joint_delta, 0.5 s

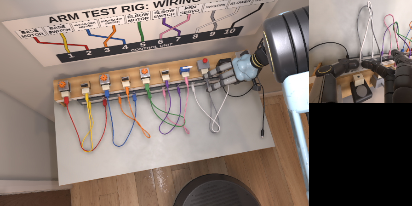R joints -7 59 -31 106 -110 -52 23, 668 -76 144, 1 38 -93, 10 92 38, 4, tips 0 -16 157, 30 94 176, 0 12 159, -30 94 176. Torso joints 765. Base. Camera 362 338 1157, 28 -8 -96, -27 -96 0

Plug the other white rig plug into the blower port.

R501501501498504502498496t500511494i500501500m500479485r500500500 B500500500
